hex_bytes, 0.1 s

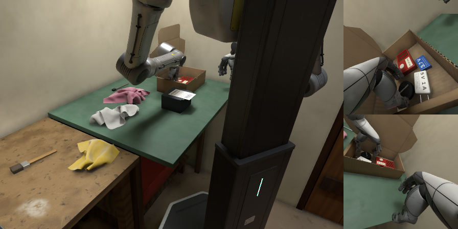R 311 438 1202, 0 100 0, -44 0 90, 63, tips 12 11 134, 25 90 135, 7 90 135, -11 91 132. L 16 505 1249, -10 99 5, -36 1 -93, 56, tips 12 -13 134, 25 -84 136, 7 -87 135, -11 -80 131. Base. Camera 1350, 1 50 87, 100 -3 0

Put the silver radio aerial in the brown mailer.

80080080080080080064B8008008008008008008008008008008008007F27FB7238008008007508017F38008008008008008008008007E3800800800800
